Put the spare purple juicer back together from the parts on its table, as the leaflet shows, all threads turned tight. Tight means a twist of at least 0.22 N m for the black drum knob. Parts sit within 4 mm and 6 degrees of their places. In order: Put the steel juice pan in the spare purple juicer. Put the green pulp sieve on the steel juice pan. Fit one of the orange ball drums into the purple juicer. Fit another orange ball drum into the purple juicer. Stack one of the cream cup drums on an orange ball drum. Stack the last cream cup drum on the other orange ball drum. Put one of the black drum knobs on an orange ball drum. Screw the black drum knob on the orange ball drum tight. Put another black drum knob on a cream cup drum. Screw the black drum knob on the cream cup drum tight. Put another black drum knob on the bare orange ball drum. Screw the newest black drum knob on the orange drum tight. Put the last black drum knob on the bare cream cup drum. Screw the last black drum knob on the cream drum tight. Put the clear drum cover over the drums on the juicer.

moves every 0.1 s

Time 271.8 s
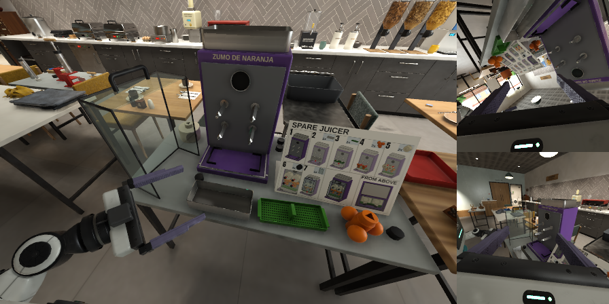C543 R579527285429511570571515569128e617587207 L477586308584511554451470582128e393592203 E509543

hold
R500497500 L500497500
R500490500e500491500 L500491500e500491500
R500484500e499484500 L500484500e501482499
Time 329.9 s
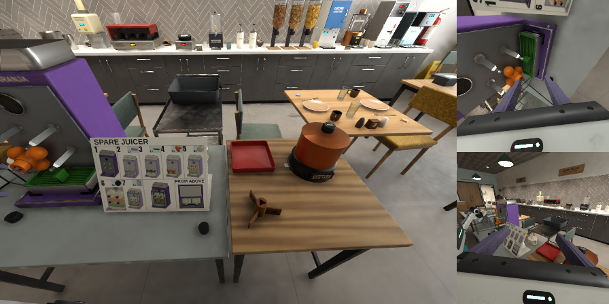C543 R579527285429511570571515569128e617587208 L343589317454574549523563426064e385592233 E509543

B510500514
B510500514
B510500513
B510500513
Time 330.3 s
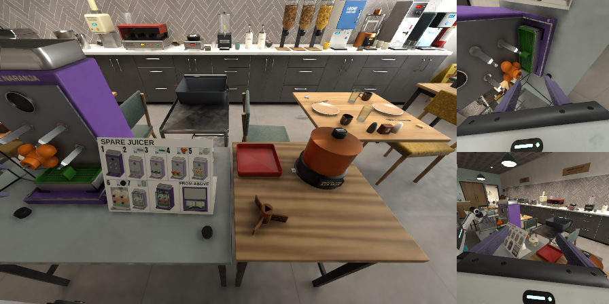C543 R579527285429511570571515569128e617587208 L343589317454574549523563426064e385592233 E509543

B509500512
B509500512
B508500511
B507500510
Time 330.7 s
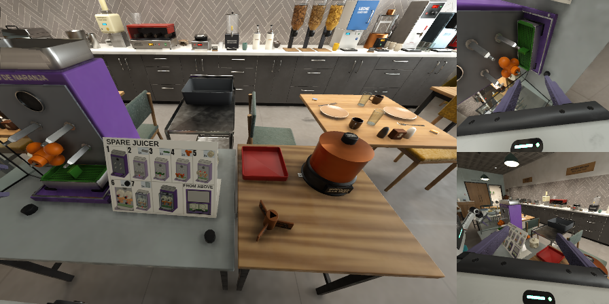C543 R579527285429511570571515569128e617587208 L343589317454574549523563426064e385592233 E509543

B507500509
B506500508
B505500507
B504500506
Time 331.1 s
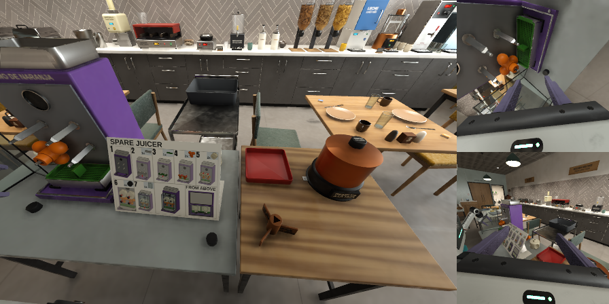C543 R579527285429511570571515569128e617587207 L343589317454574549523563425064e385592233 E509543

B504500505
B503500504
hold
hold
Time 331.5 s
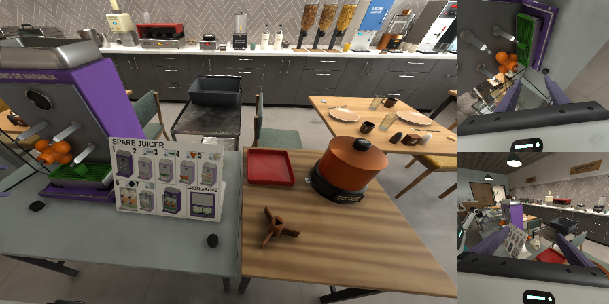C543 R579527285429511570571515569128e617587207 L343589317454574549523563425064e385592233 E509543

hold
hold
hold
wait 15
L513498498499510502500
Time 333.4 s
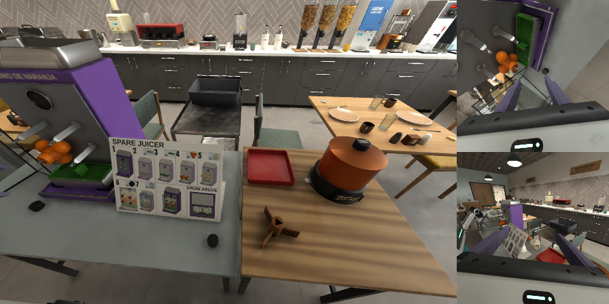C543 R579527285429511570571515569128e617587207 L343589317454574549523563426064e385592233 E509543

L526496494498521504500
L530493486497530507500
L529493481496535510500
L526494482496535514500
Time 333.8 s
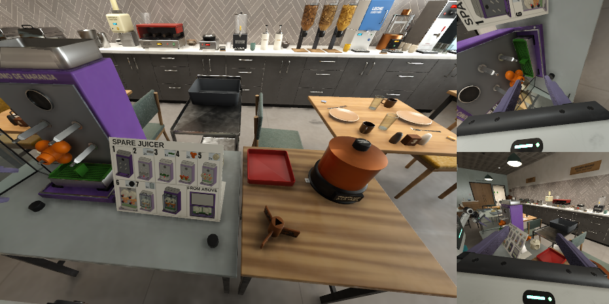C543 R579527285429511570571515569128e617587207 L355586311470573562483559421064e388594223 E509543

L524495485496532516500e508502478
L520496489496526515500
L515497493497519512500
L509499496498511507500
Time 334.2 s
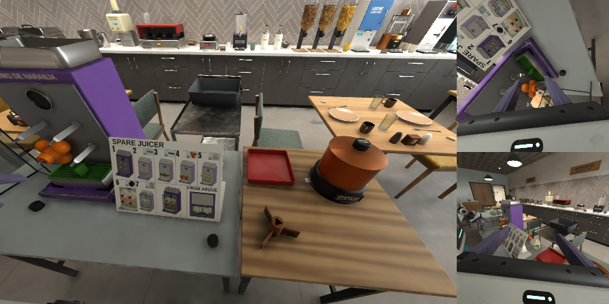C543 R579527285429511570571515569128e617587207 L364584306480571568442547434064e390594214 E509543

hold
hold
hold
B500500495
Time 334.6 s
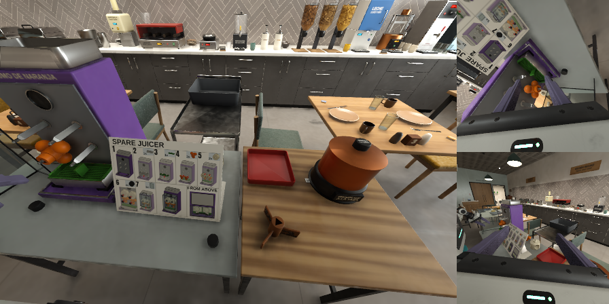C543 R579527285429511570571515569128e617587207 L364584306481571568439545435064e390594214 E509543

B500500481
L500500501 B500500463
R501500499 L501500501 B500500450
L501499501 B500500448
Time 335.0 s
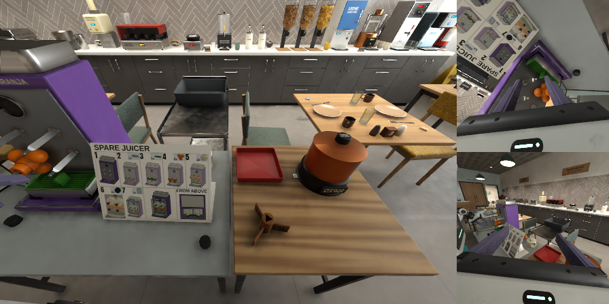C543 R579527285429511570571515569128e617587207 L365584306481571568439545435064e390594214 E509543

B500500457
B500500474
L499501499
R499500501
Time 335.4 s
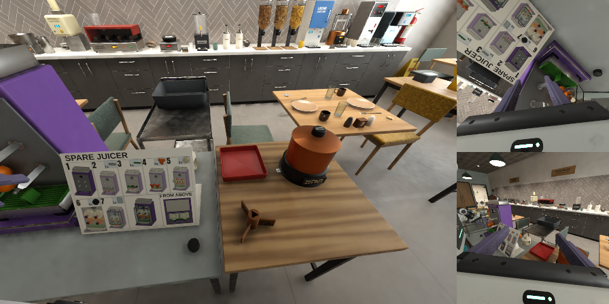C543 R579527285429511570571515569128e617587207 L365584306480571568439545435064e390594214 E509543

L499500499
hold
hold
hold
E507498
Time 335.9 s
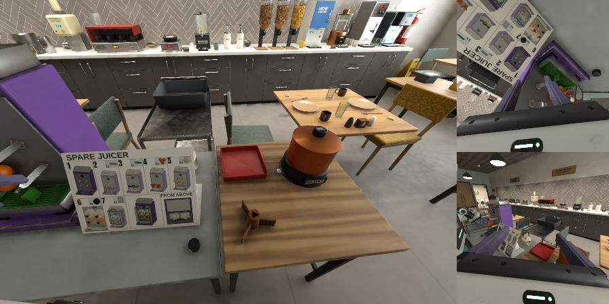C543 R579527285429511570571515569128e617587207 L364584306481571568439545435064e390594214 E509543

E528493
E560485
E593477
E616471
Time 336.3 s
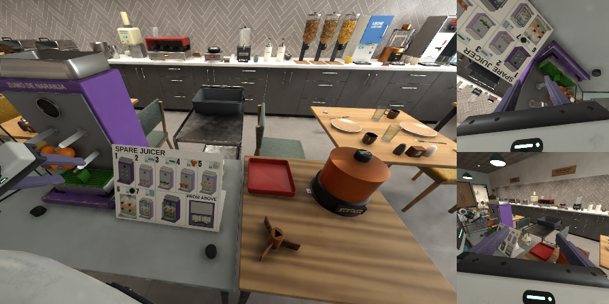C539 R591528261451511586587515547128e607589175 L390585339500571571424545454064e390595243 E525539

E623470
E614472
E588478
E553487
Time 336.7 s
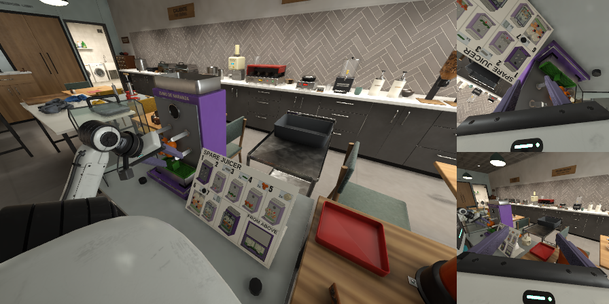C532 R596531215495511599599515503128e571591132 L452588376532571563411545494064e408598290 E552532

hold
hold
hold
hold
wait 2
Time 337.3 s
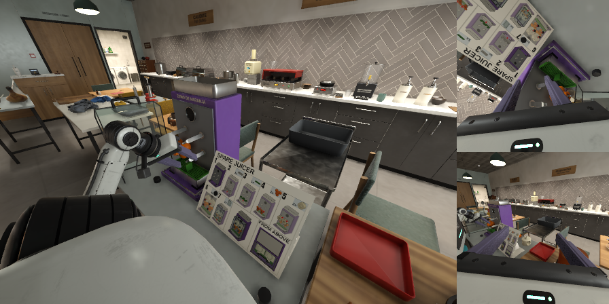C531 R595531210500511599599515498128e566592128 L460588378535571561411545498064e412598295 E555531

L515493515507500496510
L530486531514500492500
L540483538515501491500
L544482539513501493500e519505522
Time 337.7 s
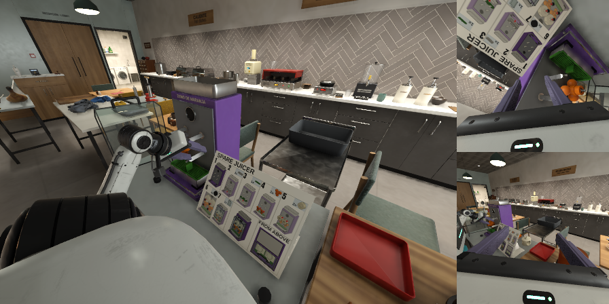C531 R595531210500511599599515498128e566592128 L468584386540560570414552505064e416600298 E555531

L547482536510501496500e518497533
L550483533506502499500e515488541
L551484531503502502500e514477548
L551484529501502503500e515469551
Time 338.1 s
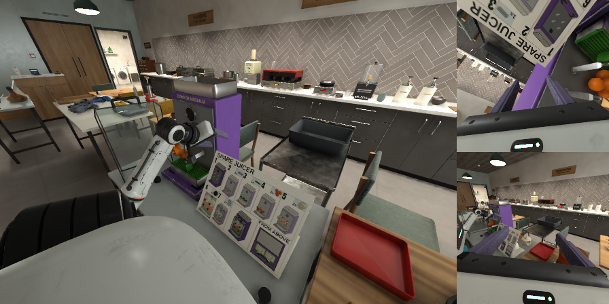C531 R595531210500511599599515498128e566592128 L492576403544550575416553514074e423595316 E555531

L552485527498502505500e517460553
L551487525497503506500e519453550
L543491521496503507500e520454541
L536497516494502507500e525464531
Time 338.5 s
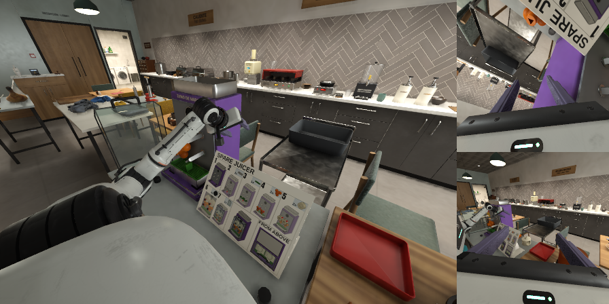C531 R595531210500511599599515498128e566592128 L513571414542557571412546514074e432576337 E555531

L532501514494502507500e535477524
L534510509491503510500e550490519
L536520504487505513500e560493515
L534529497484505516500
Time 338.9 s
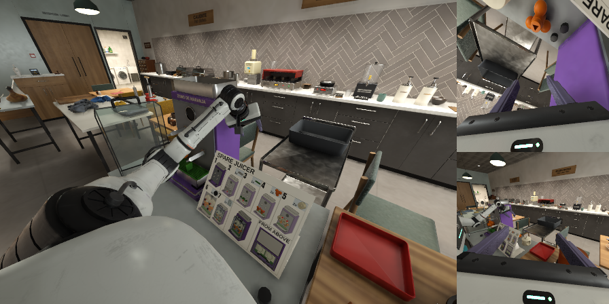C531 R595531210500511599599515498128e566592128 L528576418534573559407534513074e453569346 E555531

L526540489482505519500
L518547482481506519500
L509548478481505517500
L503543478484504515500
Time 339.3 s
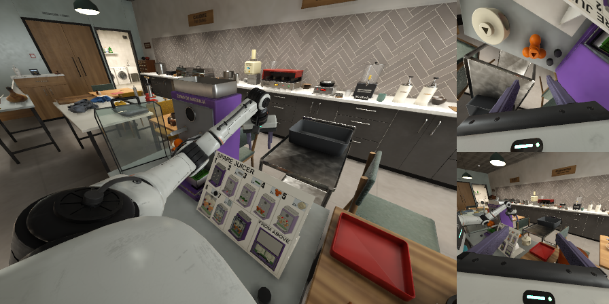C531 R595531210500511599599515498128e566592128 L537592413517591537402513514074e474564347 E555531

L501534482488503512500
L500522489492502507500
L499509495496501503500
hold
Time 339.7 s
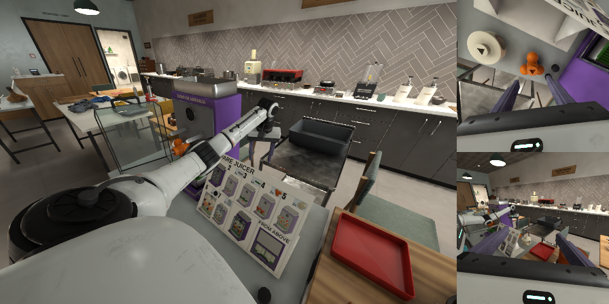C531 R595531210500511599599515498128e566592128 L537605406503598520401500517074e481563346 E555531

L500500500
hold
hold
L501513503
L501526506
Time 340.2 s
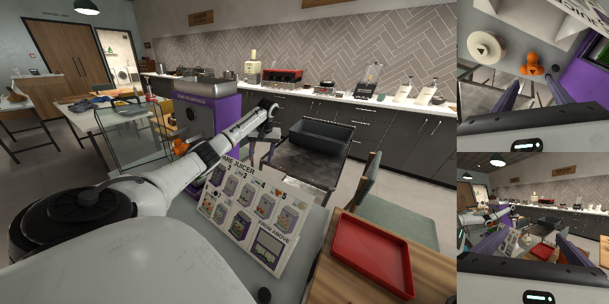C531 R595531210500511599599515498128e566592128 L537606406504598520401500517074e481564345 E555531

L501534507
L502535508
L502537508501499499500
L502536508
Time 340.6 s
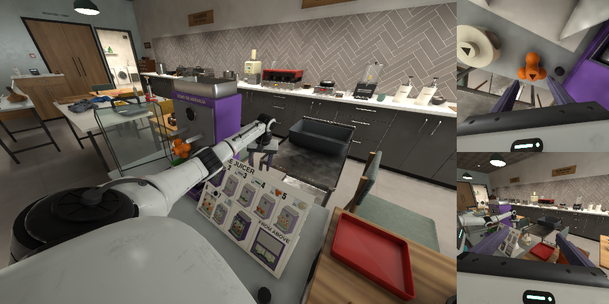C531 R595531210500511599599515498128e566592128 L538621409503598520401500517074e483568344 E555531

L501532507
L501527505
L501521505
L501515504
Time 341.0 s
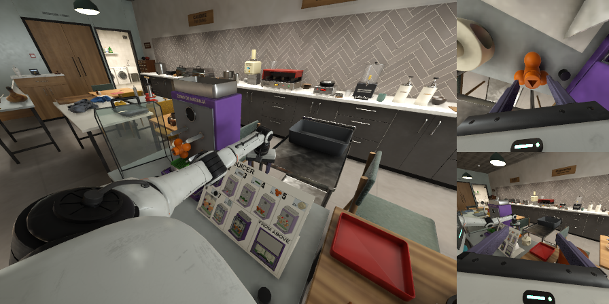C531 R595531210500511599599515498128e566592128 L538634412504598521401500516074e486569342 E555531

L501508502
hold
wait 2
L500500500500500500460
hold
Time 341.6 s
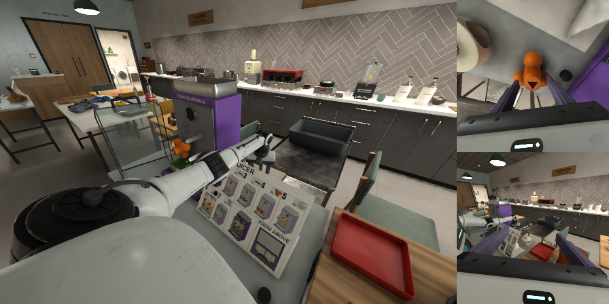C531 R595531210500511599599515498128e566592128 L538637413504598521401500516074e487569341 E555531

hold
L500500500
hold
hold
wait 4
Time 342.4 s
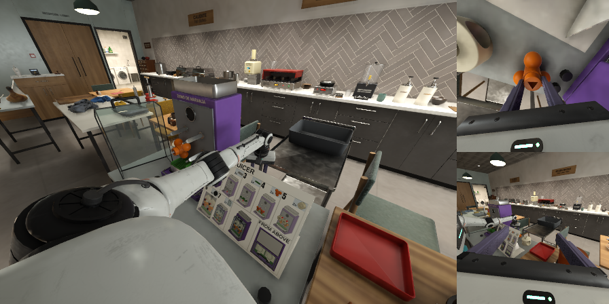C531 R595531210500511599599515498128e566592128 L538637413504598521401501516047e487569341 E555531

L500486500
L500472500
L499458497500501495500
L497452493501502490500
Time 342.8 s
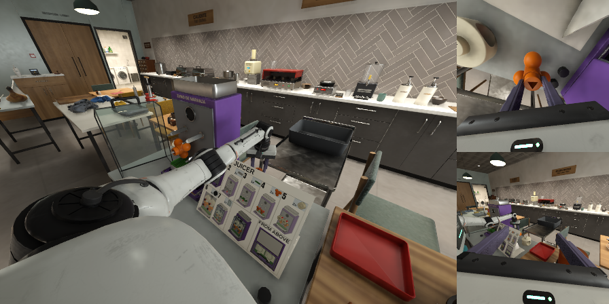C531 R595531210500511599599515498128e566592128 L538630412505598521401501516047e483568343 E555531

L494448490502502484500
L492445486501502479500
L491442483501503476500
L490440481502503475500
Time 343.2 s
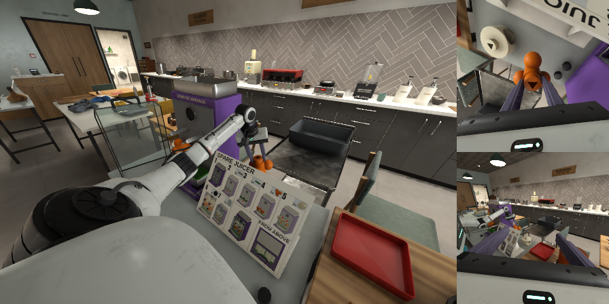C531 R595531210500511599599515498128e566592128 L535604406535591523407531520047e460573345 E555531

L487441479501503473500e449511490
L484443477500502471500e454516484
L480450476498500471500e462524477
L476456476497499472500e474532472
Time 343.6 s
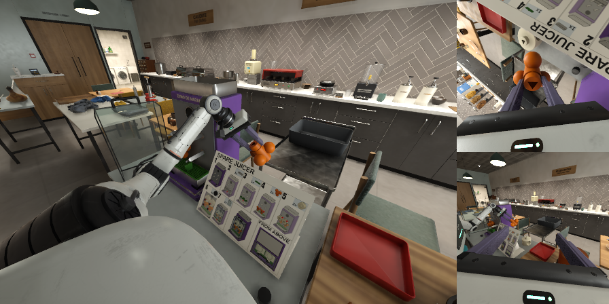C531 R595531210500511599599515498128e566591128 L529582398566572523425562523047e440580338 E555531

L470465476495497471500e486541465
L464472475492496471500e496546459
L459481474489495471500
L455489474488494472500
